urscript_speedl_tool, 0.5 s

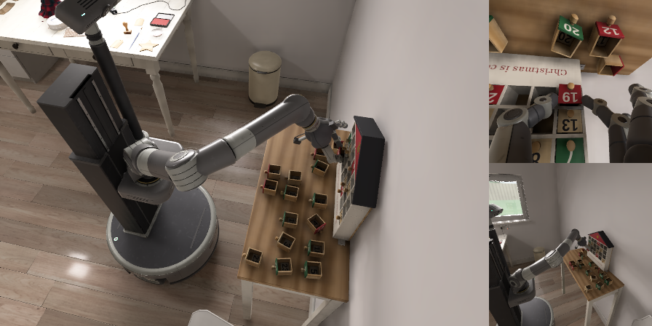R 345 920 713, 67 74 -5, 13 -5 99, 41, tips 0 -34 176, 30 109 169, 0 30 178, -30 108 169. Base. Camera 1050, 0 81 58, 100 1 0

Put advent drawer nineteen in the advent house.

speedl(in_tool([0.000, 0.001, 0.001, 0.00, 0.00, 0.00]), a=5)
rq_move(179)
set_thumb([0.000, -0.013, 0.002])
set_index([0.000, 0.000, 0.000])
set_middle([0.000, 0.017, 0.003])
set_ring([0.000, 0.000, 0.000])
set_base([0.000, 0.000, 0.000])
